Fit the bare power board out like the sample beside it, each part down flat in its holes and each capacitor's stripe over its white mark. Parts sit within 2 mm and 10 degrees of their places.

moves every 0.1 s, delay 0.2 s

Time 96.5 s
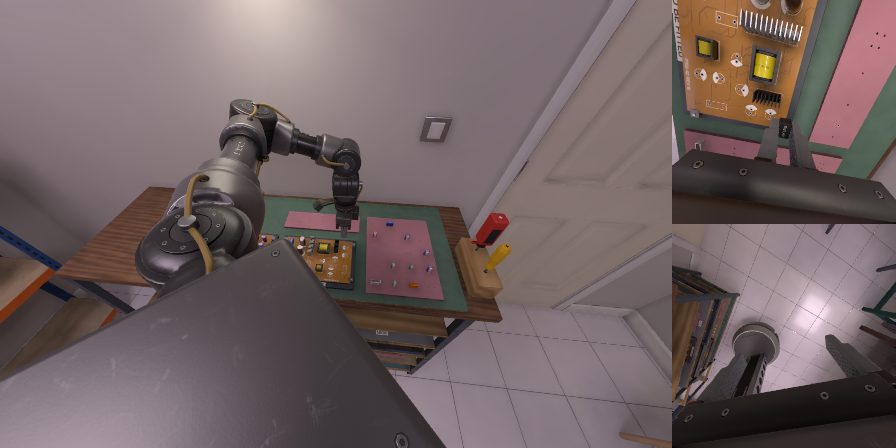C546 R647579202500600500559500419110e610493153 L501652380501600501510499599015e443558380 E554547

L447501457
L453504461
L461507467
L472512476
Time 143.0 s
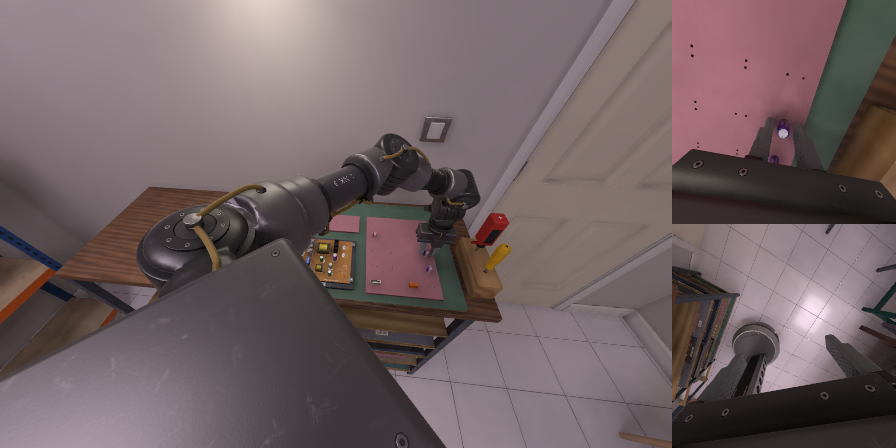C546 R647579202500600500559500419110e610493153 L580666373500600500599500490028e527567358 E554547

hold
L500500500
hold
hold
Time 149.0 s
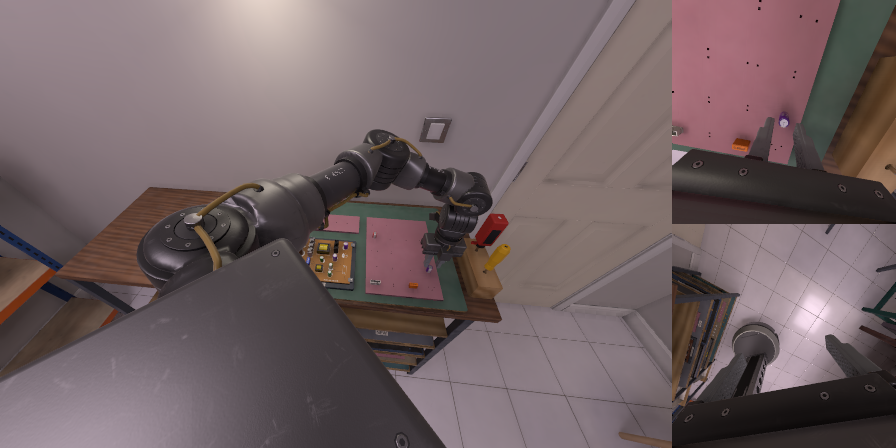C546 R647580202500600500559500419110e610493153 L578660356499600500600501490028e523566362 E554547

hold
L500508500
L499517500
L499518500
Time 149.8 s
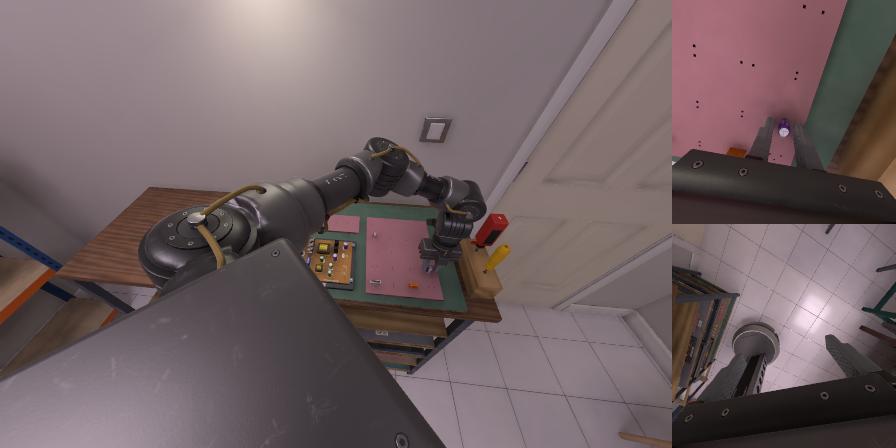C546 R647580202500600500559500419110e610493152 L578666356500600500600500490028e524570361 E554547

L500499500500500500472
hold
hold
L500500500
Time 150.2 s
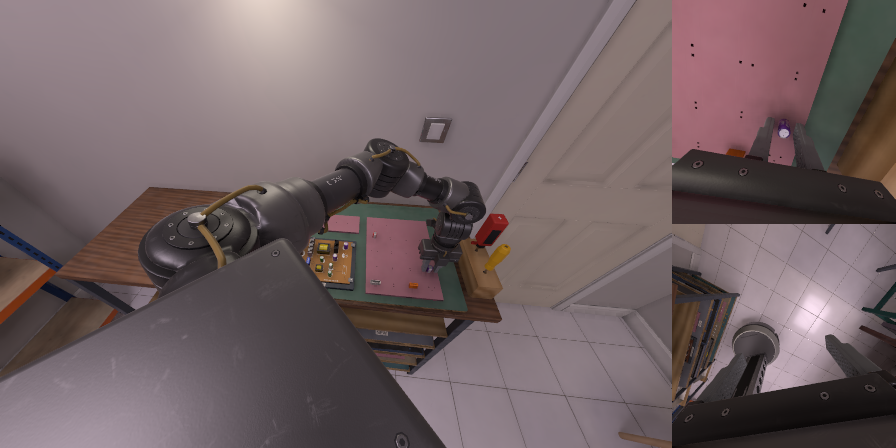C546 R647580202500600500559500419110e610493153 L578666356500600500600500490026e524571361 E554547

hold
hold
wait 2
L499489500
L496478501500503500500
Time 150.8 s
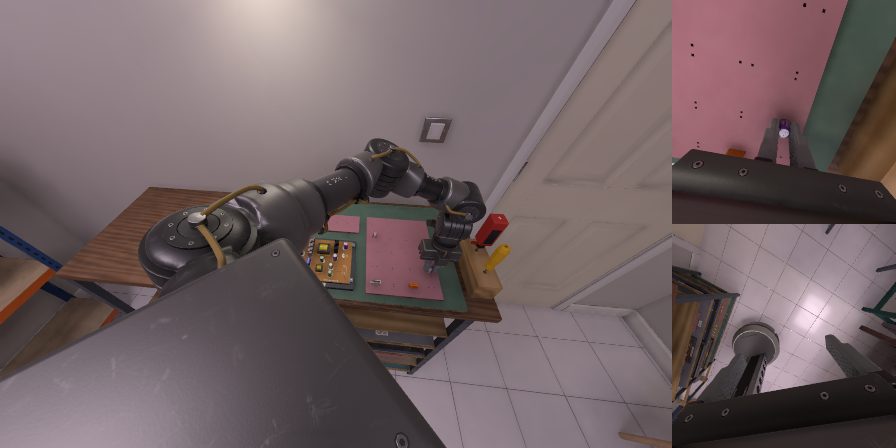C546 R647580202500600500559500419110e610493153 L578666356500600500600500490015e524571361 E554547

L483473504500511500500
L467478506500520500500
L449485510500532500500e457480530
L436492513500541500500
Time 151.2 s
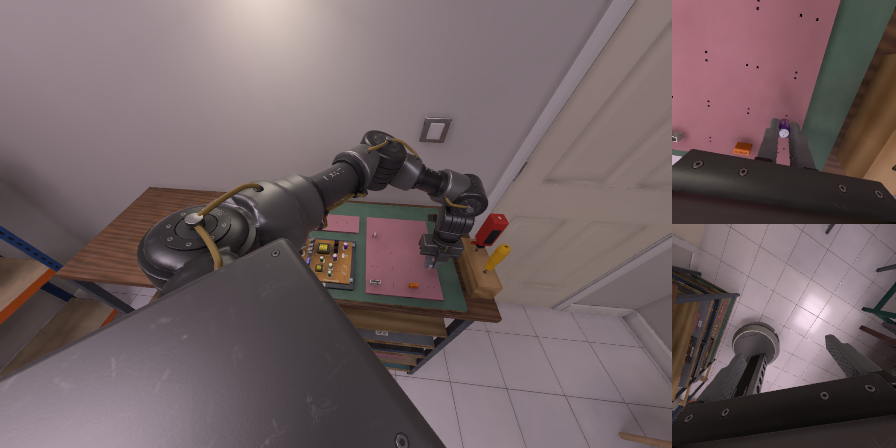C546 R647580202500600500559500419110e610493153 L574658357500600500598500481015e517564367 E554547

L428497514500545501500
L426499515500546501500
L426500514499547501500
L428500514499546501500
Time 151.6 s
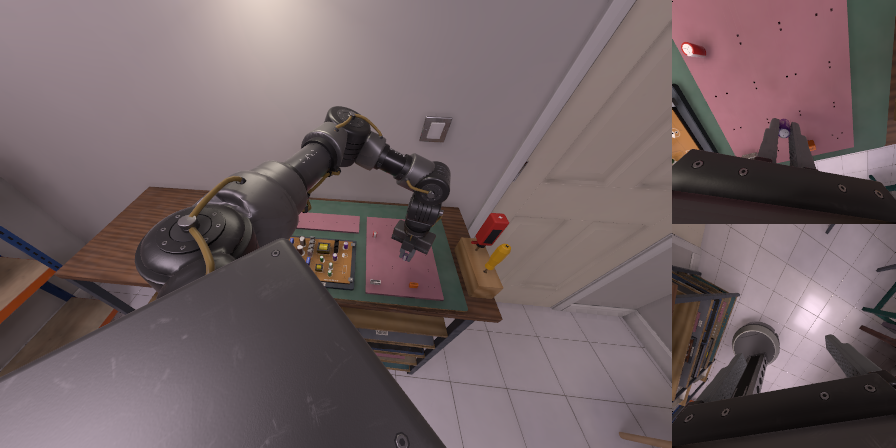C546 R647579202500600500559500419110e610493153 L549655362500600501573500432015e494558378 E554547

L434501513500543500500
L441503512500538500500
L451506509500531500500e454498501
L462509507500524501500
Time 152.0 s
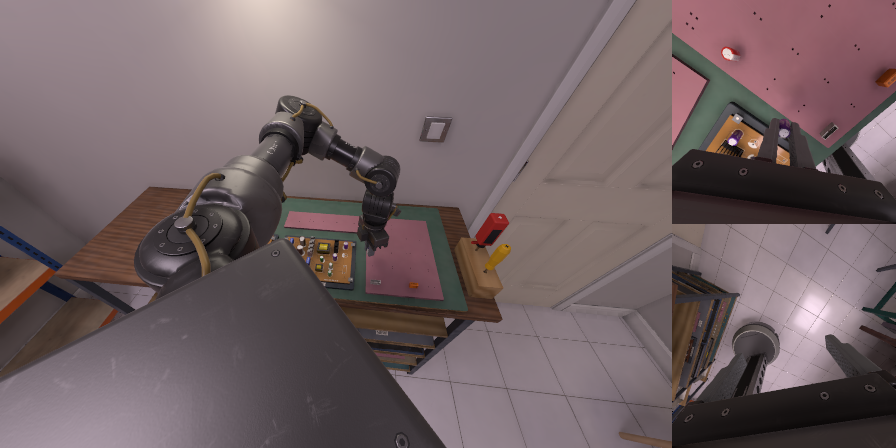C546 R647579202500600500559500419110e610493153 L519655368501600500515500401015e468556382 E554547

L478512505500515501500
L489512502500508500500
L497508501500503500500
hold
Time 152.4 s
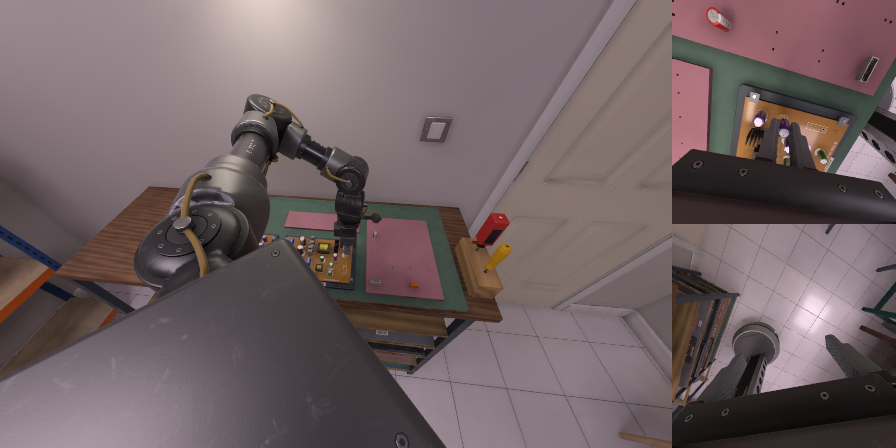C546 R647579202500600500559500419110e610493153 L509659370500600500492500400015e459557382 E554547

hold
hold
L500501500
L501503500
L501506500
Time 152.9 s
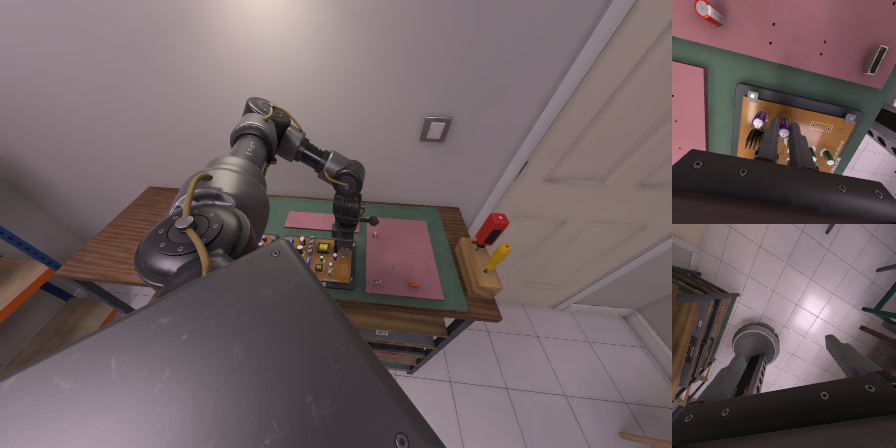C546 R647579202500600500559500419110e610493153 L508660370500600500490500400015e459557382 E554547

L500508500
hold
hold
L500501499
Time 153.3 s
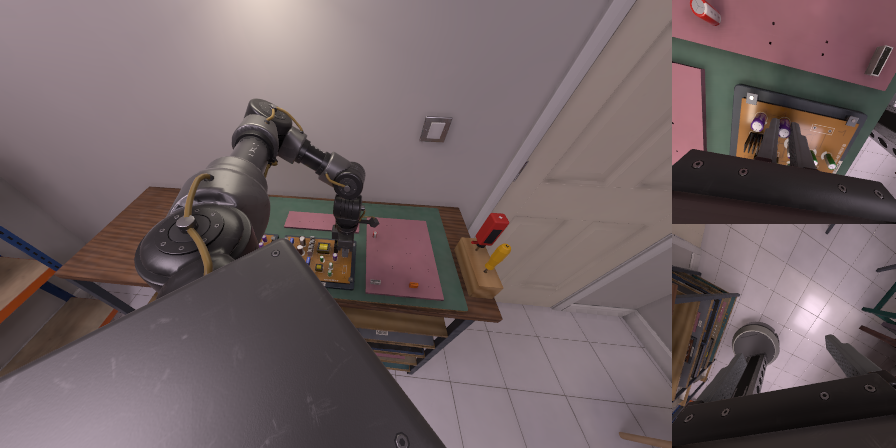C546 R647579202500600500559500419110e610493153 L508663370500600500490500400015e459559382 E554547

hold
hold
L500501500500500500510
L500501500500500500506
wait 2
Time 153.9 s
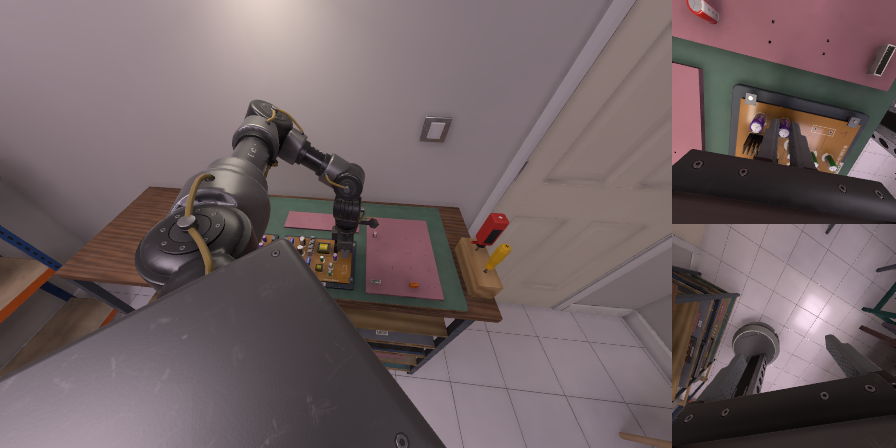C546 R647579202500600500559500419110e610493153 L508663370500600500490500400018e459559382 E554547

L500493500
L500482499
L504476495
L511477488
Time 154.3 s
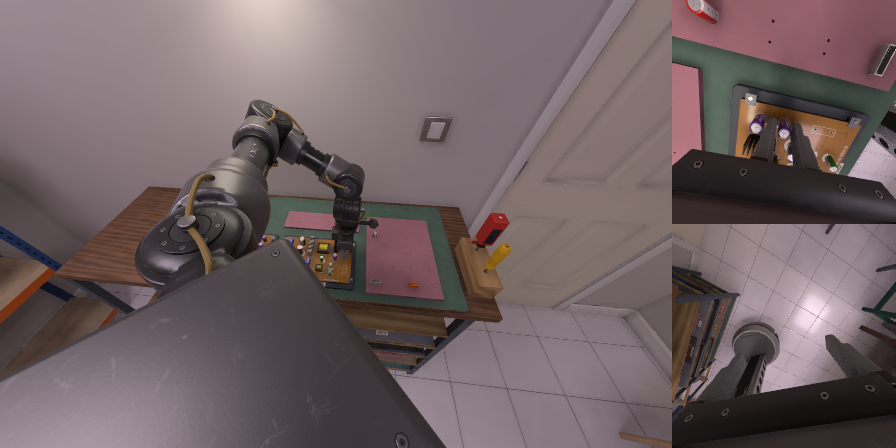C546 R647579202500600500559500419110e610493153 L508661370500600500490500400021e458557382 E554547

L522483477
L533489465e544493501
L540496458
L541503457
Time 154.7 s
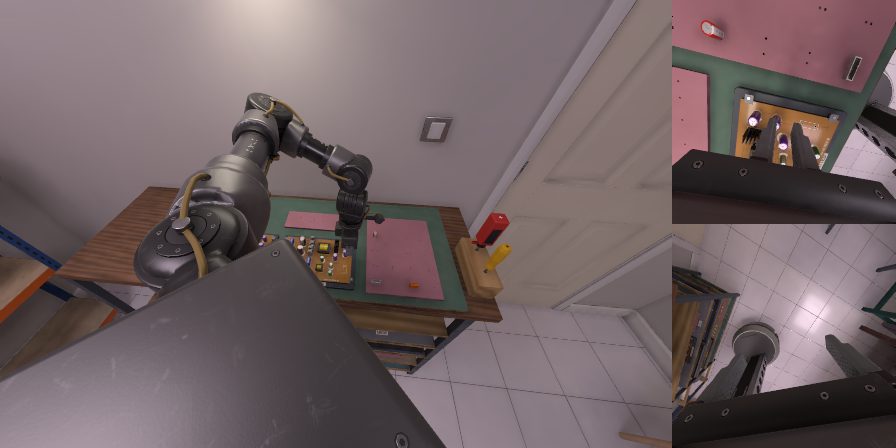C546 R647579202500600500559500419110e610493153 L516653362500600500490500400021e468554382 E554547

L536511461
L527518471
L516521482
L507520492
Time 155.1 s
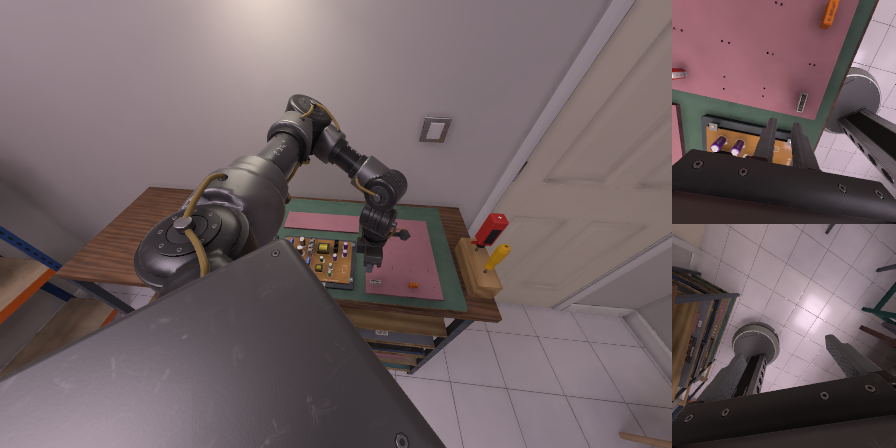C546 R647580202500600500559500419110e610493153 L530657347499600501490501400021e488558380 E554547

L501513498
L499506500
L500501500
hold
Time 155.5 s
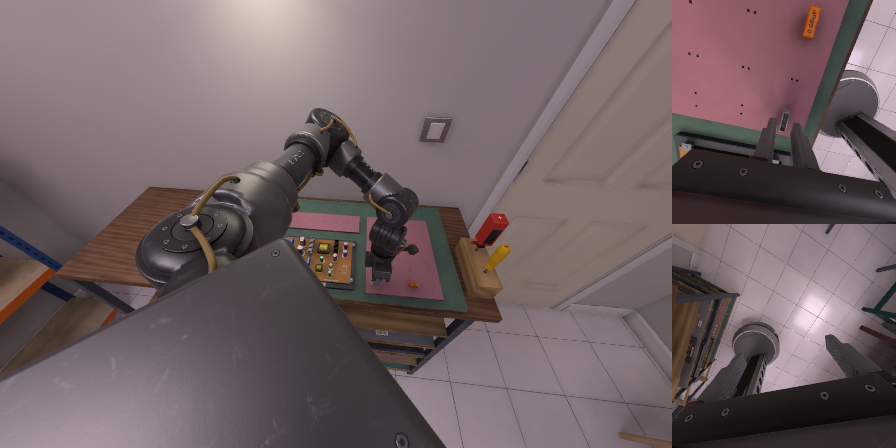C546 R647579202500600500559500419110e610493152 L532662345500600500490500400021e492562378 E554547

hold
L500507500
L500512500
L500513500
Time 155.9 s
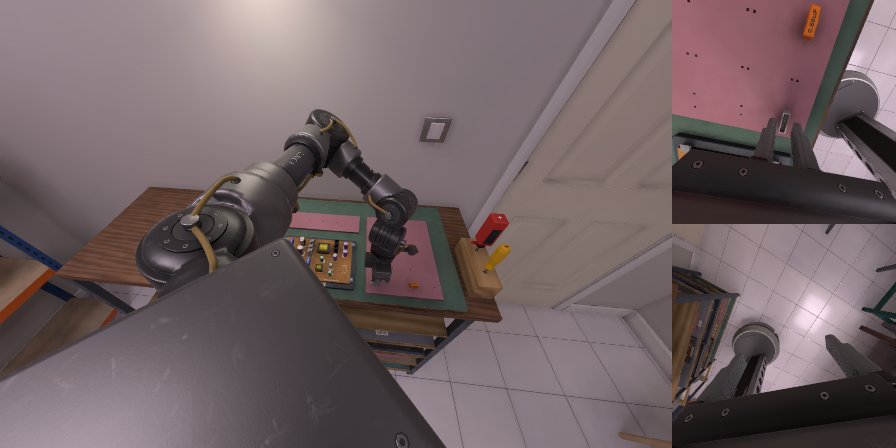C546 R647579202500600500559500419110e610493153 L532663345500600500490500400021e492563378 E554547

L500508500
hold
hold
hold
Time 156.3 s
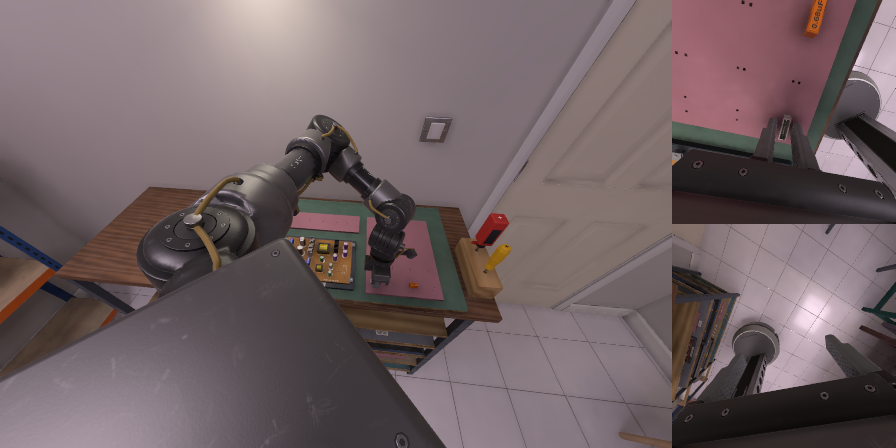C546 R647579202500600500559500419110e610493153 L532667345500600500490500400021e492566378 E554547

L500500500500500500479
hold
hold
hold
hold
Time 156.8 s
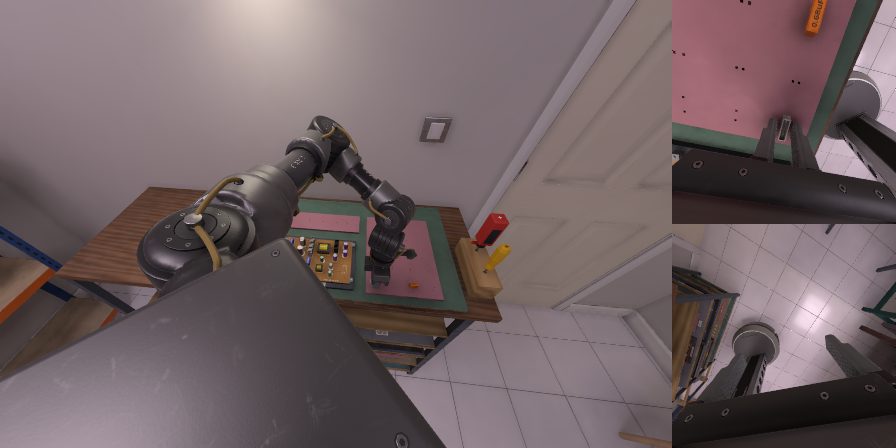C546 R647579202500600500559500419110e610493153 L532667345500600500490500400010e492566378 E554547

hold
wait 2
L499488501500499500500
L497478501500496500500e495483504
L491473504500485500500e489480505
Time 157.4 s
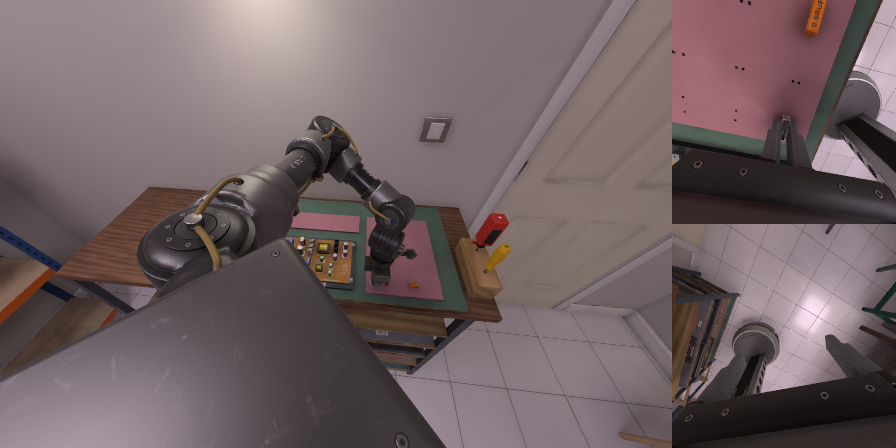C546 R647579202500600500559500419110e610493153 L532664345500600500491500400009e492565378 E554547

L484478506500472500500e480484507
L477485510500458500500e470492508
L472493513499449500500e466497506
L469498514499444500500e462498506
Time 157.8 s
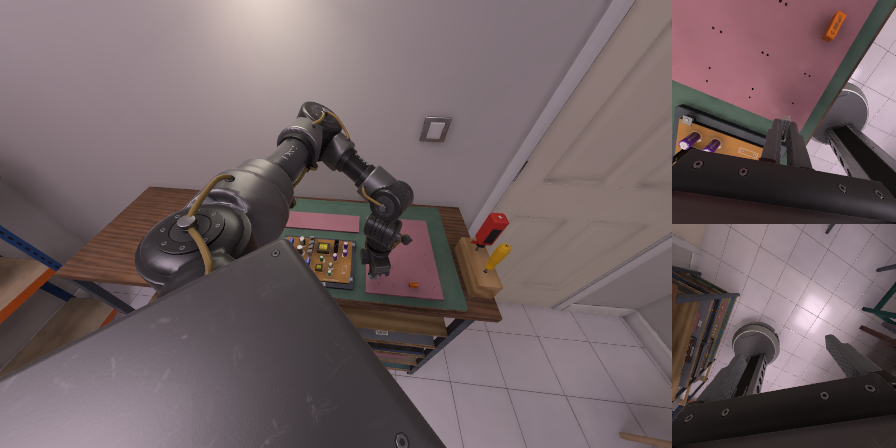C546 R647579202500600500559500419110e610493153 L526657347500600501525500403009e485558381 E554547

L469500514500444500500
L471501512500448500500
L475503511500454501500
L479505510500462501500
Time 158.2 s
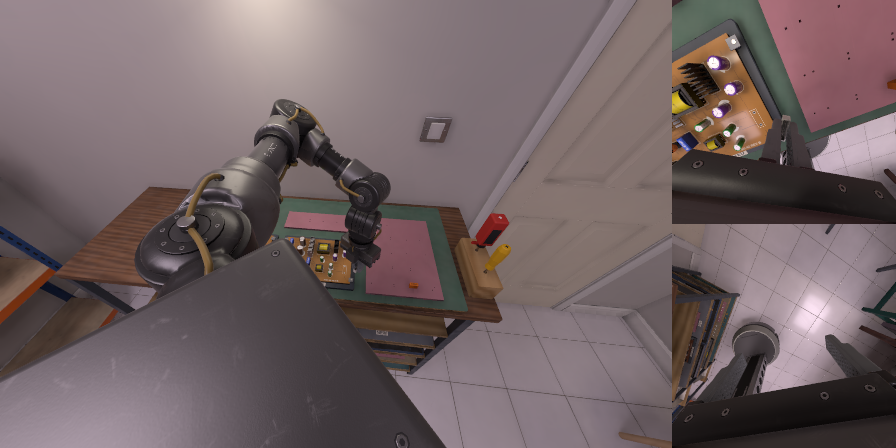C546 R647579202500600500559500419110e610493153 L514657352500600500584500446009e470559382 E554547

L484509508500470500500
L490512505500481500500
L495512502501490500500
L498508500
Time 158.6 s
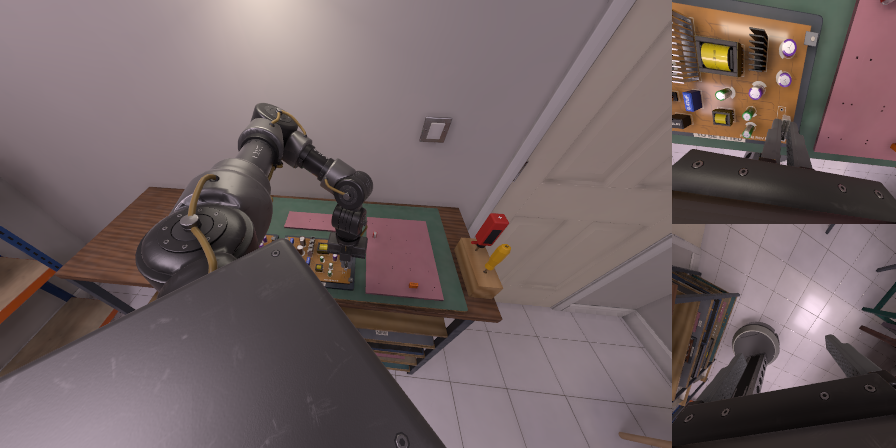C546 R647579202500600500559500419110e610493153 L508660356500600500599500488009e461561382 E554547

L499503500500499500500
hold
L500500500
hold
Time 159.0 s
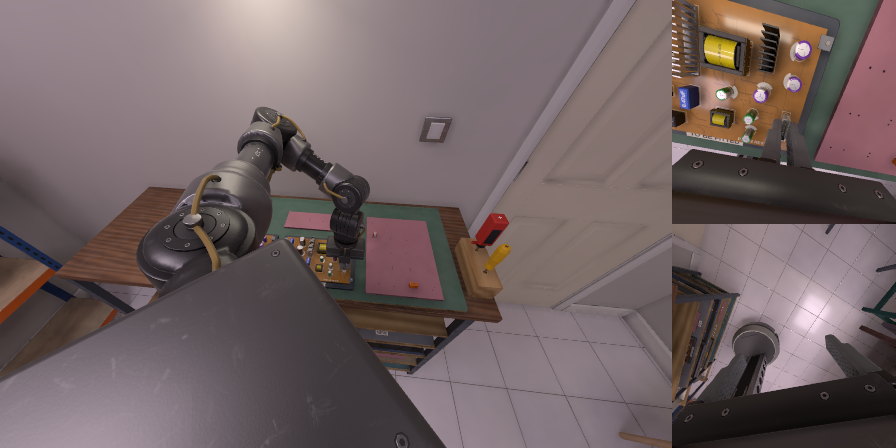C546 R647579202500600500559500419110e610493153 L507662356500600500599500490009e461562382 E554547

L500501500
L500502500
L501504500
L500507500
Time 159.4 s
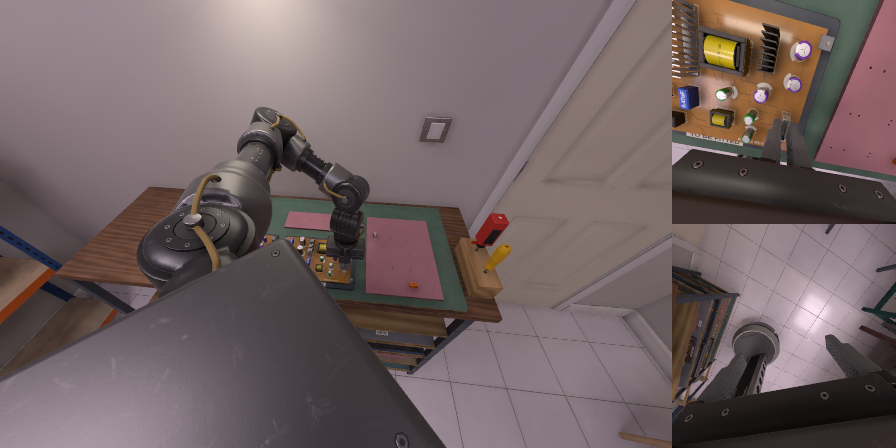C546 R647579202500600500559500419110e610493153 L507662356500600500599500490009e461562382 E554547

L500507500
hold
hold
L500501499
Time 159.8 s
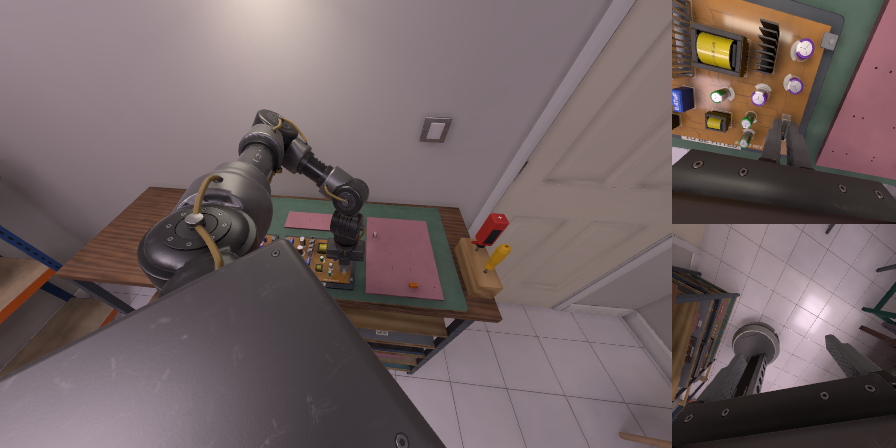C546 R647579202500600500559500419110e610493153 L507664356500600500599500490009e462564382 E554547

hold
L500501499500500500510
L500501500500500500506
hold
L500500500
L500498499
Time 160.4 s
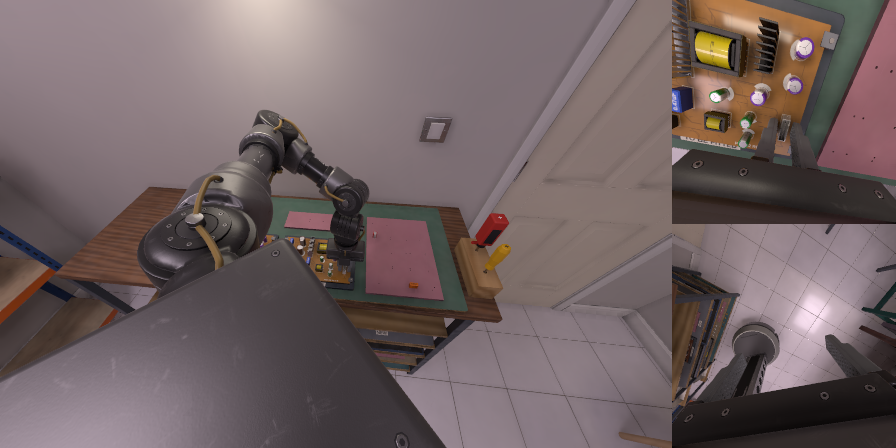C546 R647579202500600500559500419110e610493153 L507665356500600500599500490015e462564382 E554547

L500489500
L500478500e496485502
L499463501e492477502
L498452501e490472501
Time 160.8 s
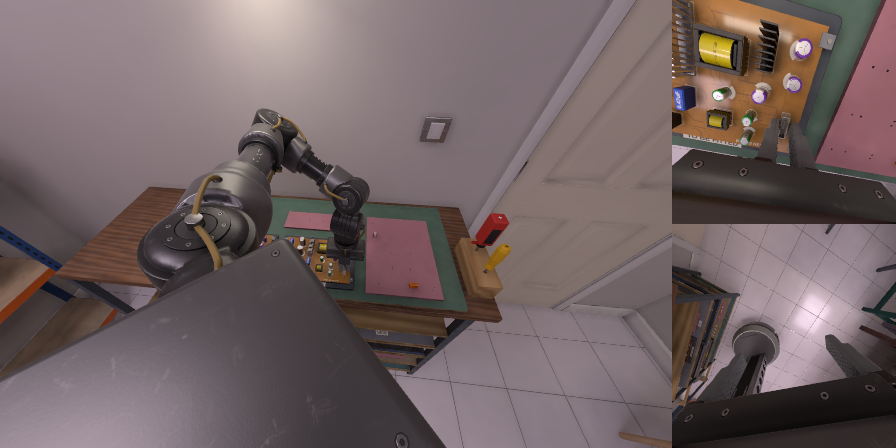C546 R647579202500600500559500419110e610493153 L507659356500600500599500490015e461561382 E554547

Re500499500 L497441503e485467499
L495436505500500500540e484458497
L491434509500500500540e477453494
L487436513500500501540e471455492
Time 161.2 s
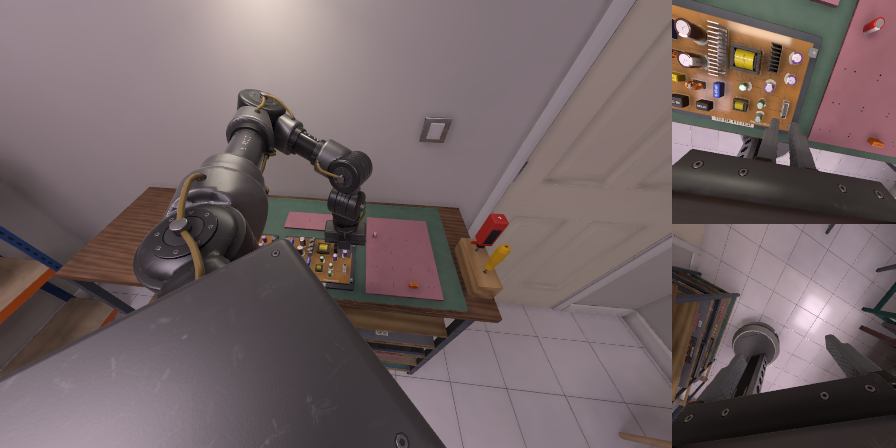C546 R647579202500600500559500419110e610493153 L506639357501600500599499490015e456548382 E554547

L481447518500500501540e467468489
L476459524500500501540e461483489
L470476531499500501540e458496488
L467491535499500500540e459502487
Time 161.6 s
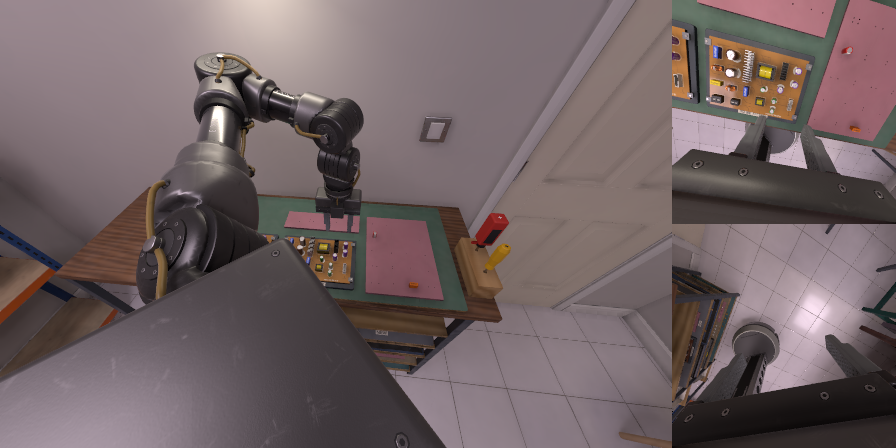C546 R647579202500600500559500419110e610493153 L499617364500600501599500490063e442535378 E554547

L468502534500500500533e465504488
L472507529e474504490
L480512521
L488514513
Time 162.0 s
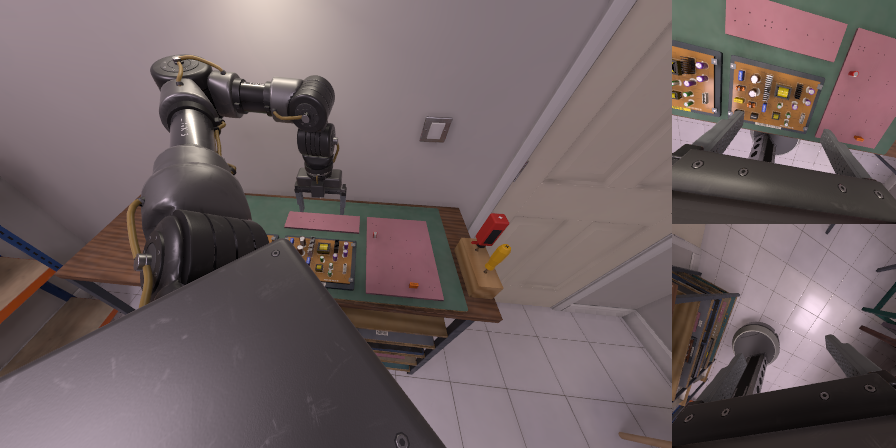C546 R647579202500600500559500419110e610493152 L486616377501600500599499490110e428537373 E554547

L494511506
hold
hold
hold
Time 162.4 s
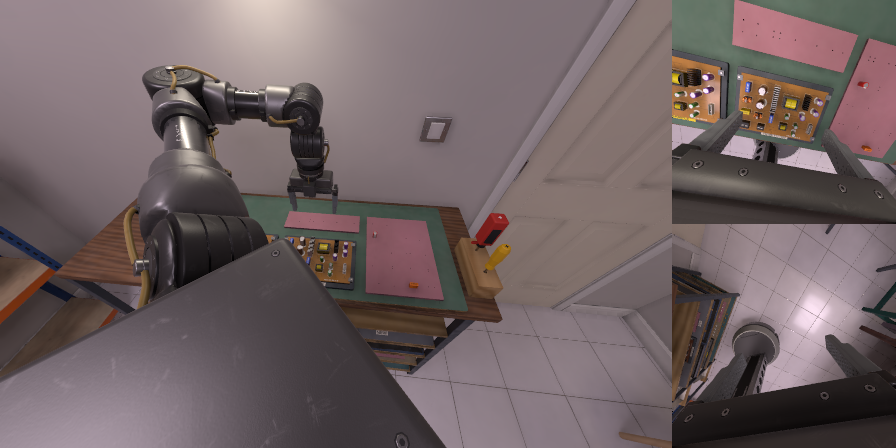C546 R647579202500600500559500419110e610493153 L484620380500600500599500490110e425540372 E554547

hold
hold
hold
hold
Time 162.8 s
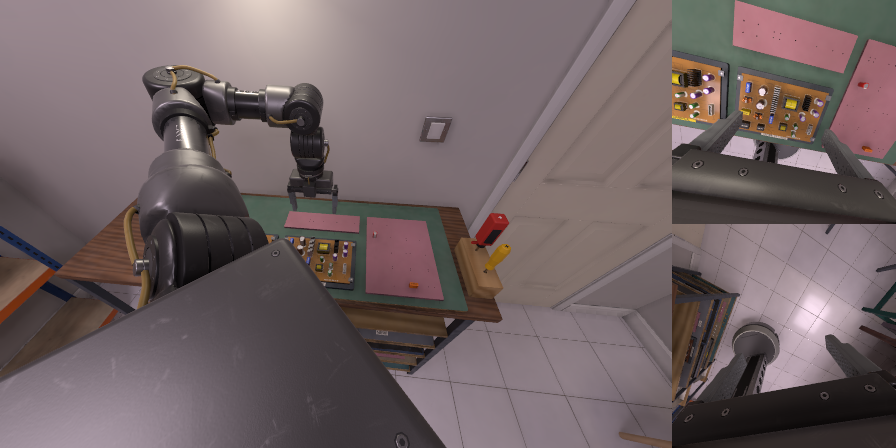C546 R647579202500600500559500419110e610493153 L484620380500600500599500490110e425540372 E554547

hold
hold
hold
hold
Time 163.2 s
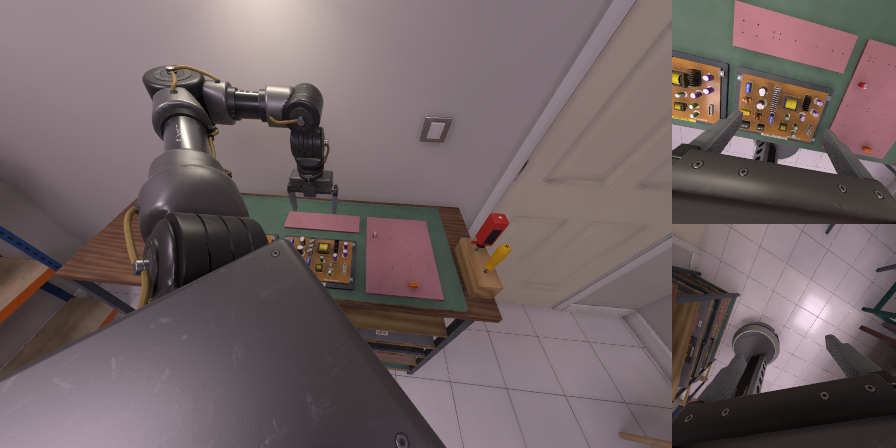C546 R647579202500600500559500419110e610493153 L484620380500600500599500490110e425540372 E554547

hold
hold
hold
hold
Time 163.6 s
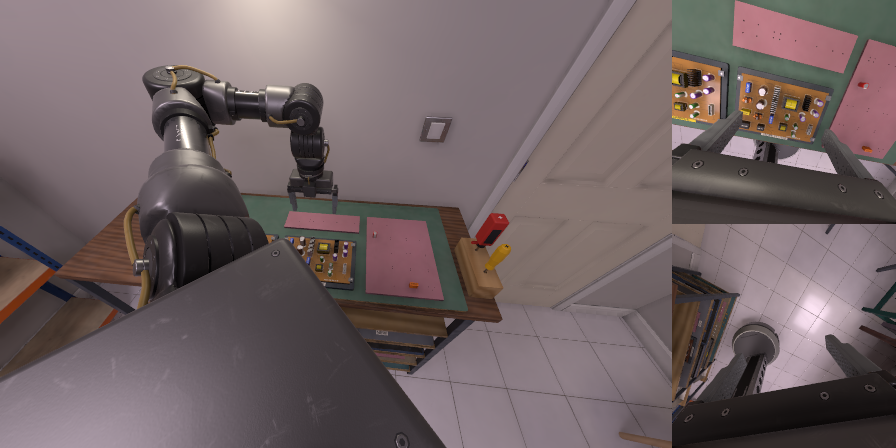C546 R647579202500600500559500419110e610493153 L484620380500600500599500490110e425540372 E554547

done
